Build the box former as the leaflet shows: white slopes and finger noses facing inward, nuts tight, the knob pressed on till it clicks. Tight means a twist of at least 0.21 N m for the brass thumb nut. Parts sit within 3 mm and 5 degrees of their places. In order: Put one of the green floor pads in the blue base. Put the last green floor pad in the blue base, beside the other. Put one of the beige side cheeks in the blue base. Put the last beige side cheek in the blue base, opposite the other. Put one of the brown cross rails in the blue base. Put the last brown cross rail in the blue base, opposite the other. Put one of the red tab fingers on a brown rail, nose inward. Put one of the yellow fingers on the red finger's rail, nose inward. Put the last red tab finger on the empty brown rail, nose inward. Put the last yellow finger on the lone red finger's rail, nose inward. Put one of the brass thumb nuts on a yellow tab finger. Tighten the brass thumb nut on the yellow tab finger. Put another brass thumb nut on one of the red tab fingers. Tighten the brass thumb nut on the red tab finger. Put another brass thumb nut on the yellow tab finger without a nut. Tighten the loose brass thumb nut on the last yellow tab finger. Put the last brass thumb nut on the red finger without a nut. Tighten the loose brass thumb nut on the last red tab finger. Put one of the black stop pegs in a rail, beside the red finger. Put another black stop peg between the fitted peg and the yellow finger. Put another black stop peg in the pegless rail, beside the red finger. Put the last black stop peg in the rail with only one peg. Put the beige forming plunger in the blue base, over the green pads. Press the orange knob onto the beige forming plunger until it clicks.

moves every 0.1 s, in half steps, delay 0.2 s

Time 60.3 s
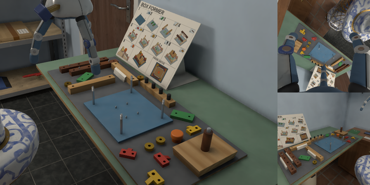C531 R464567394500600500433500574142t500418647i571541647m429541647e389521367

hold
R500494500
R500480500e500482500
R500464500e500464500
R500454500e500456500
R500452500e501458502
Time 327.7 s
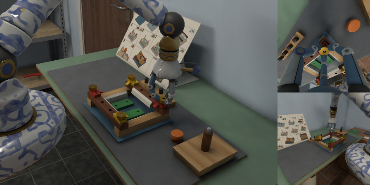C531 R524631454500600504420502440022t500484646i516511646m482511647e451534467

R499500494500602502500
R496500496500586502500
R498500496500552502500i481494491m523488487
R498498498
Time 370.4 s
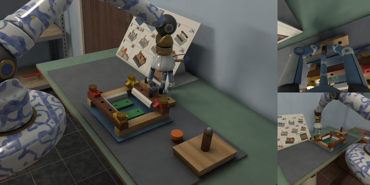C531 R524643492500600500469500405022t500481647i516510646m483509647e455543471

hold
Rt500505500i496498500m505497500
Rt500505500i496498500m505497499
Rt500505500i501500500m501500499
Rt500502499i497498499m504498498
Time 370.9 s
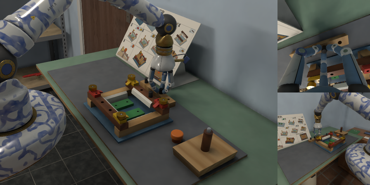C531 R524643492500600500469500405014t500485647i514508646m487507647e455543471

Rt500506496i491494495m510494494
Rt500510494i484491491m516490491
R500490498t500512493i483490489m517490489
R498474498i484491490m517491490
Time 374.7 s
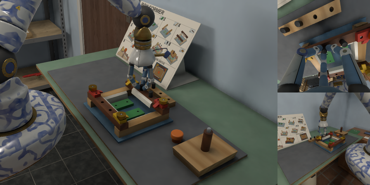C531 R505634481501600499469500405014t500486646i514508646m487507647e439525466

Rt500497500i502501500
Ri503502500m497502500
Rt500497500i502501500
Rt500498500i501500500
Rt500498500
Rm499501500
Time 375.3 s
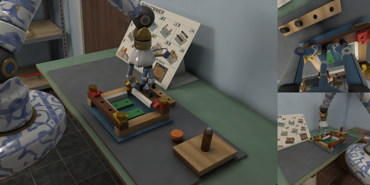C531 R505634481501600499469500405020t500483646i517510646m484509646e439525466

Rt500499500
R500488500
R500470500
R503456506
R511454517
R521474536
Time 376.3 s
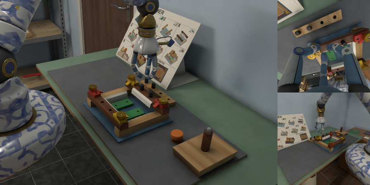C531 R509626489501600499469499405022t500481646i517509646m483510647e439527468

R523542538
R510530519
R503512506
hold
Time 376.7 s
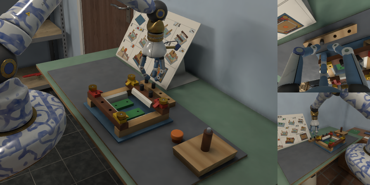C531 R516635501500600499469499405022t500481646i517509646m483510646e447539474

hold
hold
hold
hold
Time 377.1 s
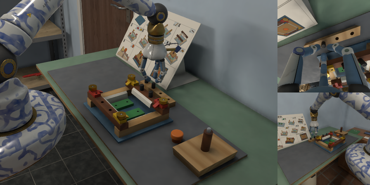C531 R517637502500600500469500405022t500481646i517509646m483510647e448540474

R502512502
R504526504
R504530502
R500526500
R498516498
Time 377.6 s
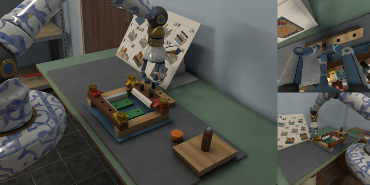C531 R517640503500600500469500405022t500481646i517509646m483510646e449542475

hold
R500500500
hold
R500500500t500502500i498499500m502499500
Rt500504500i496498500m504498500
hold
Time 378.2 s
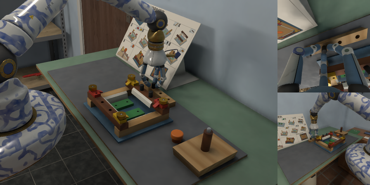C531 R517643502500600500469500405022t500481646i517509646m483510646e449544476

Rt500504500i496498500m504497500
Rt500504500i496498500m504497500
Rt500504500i501500500m501500500
Rt500501499i497498498m504498498
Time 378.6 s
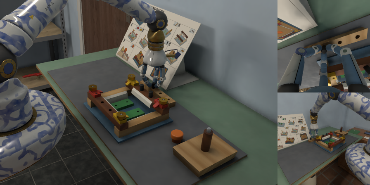C531 R517643502500600500469500405013t500486646i513508647m487507647e449544476

Rt500506497i491495495m510495494
Rt500510494i484491491m516491490
Rt500512494i483491490m516490490
R500496500
R500480498i484492491
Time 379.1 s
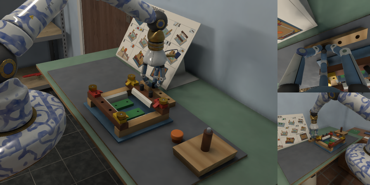C531 R517643502500600500469500405011t500487646i512507646m488507646e449544476

R496458496m516492491
R483436485
R468422471
R452422456
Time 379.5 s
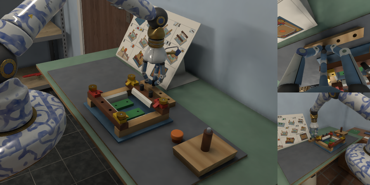C531 R517639502500600500469500405010t500487646i512507646m488506646e448541475

R439434443
R428454432
R424472429
R420490427
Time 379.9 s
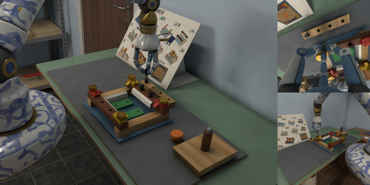C531 R508623493501600501469501405010t500488646i512507646m488507646e438525467

R418504423
R416510423e454458446
R418512425
R424514429
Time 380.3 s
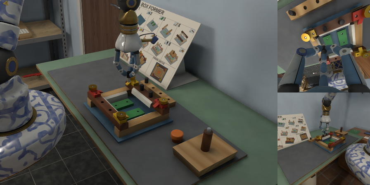C531 R491620477501600501469501405010t500488646i512507646m488507646e426512455

R431520436498498504500
R452526454
R474526476
R489516491
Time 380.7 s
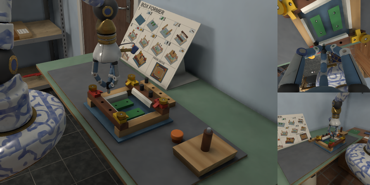C531 R474624461501600500470501405010t500488646i512507646m488507646e419504440

R496506496
hold
hold
hold
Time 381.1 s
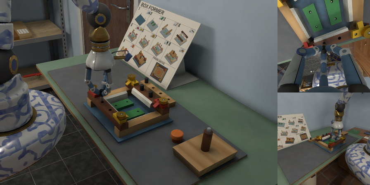C531 R471627458500600500470500405010t500488646i512507646m488507646e419504441

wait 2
R500502500500500498500
R502504500
R502506500
R500508500
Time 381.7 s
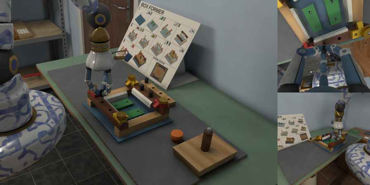C531 R471627458501600500470500405010t500488646i512507646m488507646e419504441

R500510500
R500510500502500500500
R500512500
R500516498
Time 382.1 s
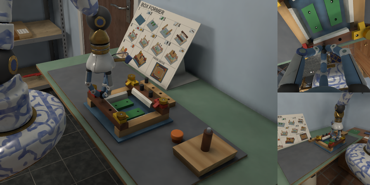C531 R472630459501600500470500405010t500488646i512507646m488507646e420505443

R500518498
R500516500
R498510500
hold
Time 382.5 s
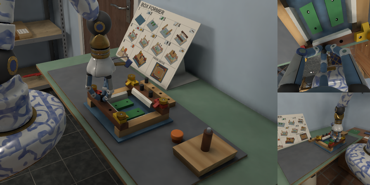C531 R472633458501600500470500405010t500488646i512507646m488507646e422506445

R500500500
hold
Rt500508496i488494494m511494494
Rt500503499i496498498m504498498
Rt500499500i501500500m499500500
Rt500499500i501501500m499501500
Rt500498500i501501500m499501500
Rt500498500i502501500m498501500
Rt500497500i503501500m498501500
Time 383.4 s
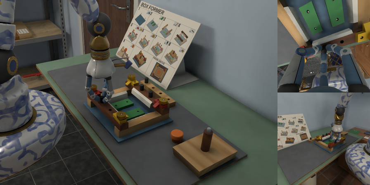C531 R472634459501600500470501405014t500486646i514508646m487508646e422507446

Ri502501500
Rt500498500m498501500
Rt500498500i501501500
hold
Rm499501500
R500496500
R502480502
R505462506
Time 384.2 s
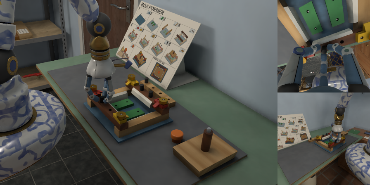C531 R472634459501600500470501405021t500481646i516509646m484509646e422507446

R520454526
R536454549
R552470571
R561490582
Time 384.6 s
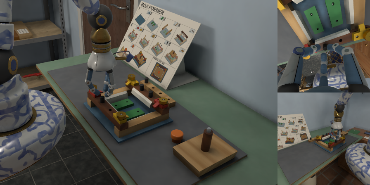C531 R473627461501600501470501405022t500481646i517510646m483510646e420505443

R567500586500502500500
R567500586
R567500586t500499500
R565502586
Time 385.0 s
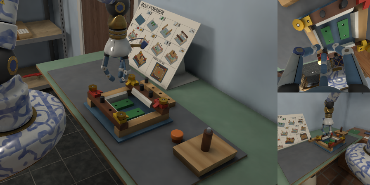C531 R487623480500600500469500405022t500481646i517510646m483510646e426515459

R561502582
R556504571
R543510556
R536522545502502498500
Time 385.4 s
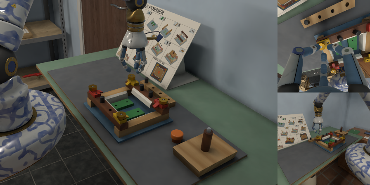C531 R499623496500600499469499405023t500480646i517510646m483510646e432524468

R532538543
R534552543
R525550532
R513540517
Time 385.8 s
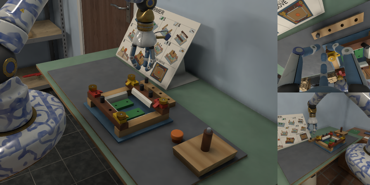C531 R507628507500600499469499405023t500480646i517510646m483510646e440534474

R505522506
hold
hold
hold
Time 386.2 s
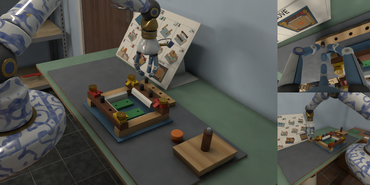C531 R511637512500600500469500405023t500480646i517510646m483510646e444542478

hold
hold
hold
R498512502
R498524504
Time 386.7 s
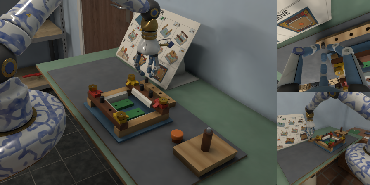C531 R511636512500600500469500405023t500480646i517510646m483510646e444542477

R498530504
R500528502
R500516500
hold
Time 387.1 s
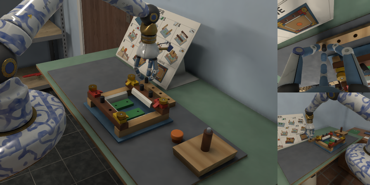C531 R511642513500600500469500405023t500480646i517510646m483510646e445545479

hold
Rt500502500i498499500m502499500
Rt500504500i496498500m504498500
hold
Rt500504500i496498500m504497500
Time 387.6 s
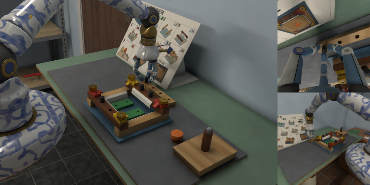C531 R511643513500600500469500405021t500481646i516509646m484510646e445545479

Rt500504500i496498500m504497500
Rt500504501i500499500m500499500
Rt500504501i501500500
Rt500502498i495497497m506497497
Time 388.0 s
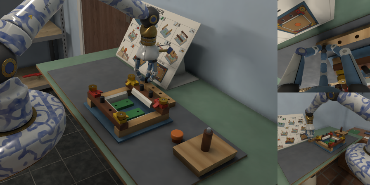C531 R511643513500600500469500405013t500486647i513508647m487507647e445545479

Rt500506495i488493493m513493493
Rt500510493i482490489m518490489
R500498498t500511494
R500480498i483492491
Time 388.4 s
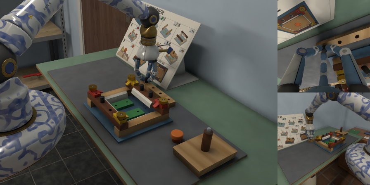C531 R511643513500600500469500405011t500487646i512506646m488506646e445545479

R498458496m517492491
R489434483
R483420466
R475418446e461434467
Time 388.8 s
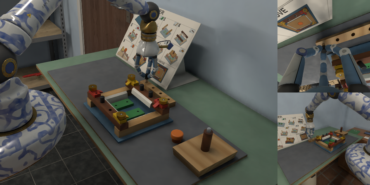C531 R510635511501600501469501405010t500488645i512506646m488506646e443539477

R466426431
R461444420
R458464410
R454486406
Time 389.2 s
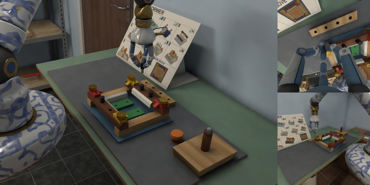C531 R503619498501600501469501405010t500488645i512506646m488506646e434524467

R450502403
R450510399
R450514399498498504500
R450514399
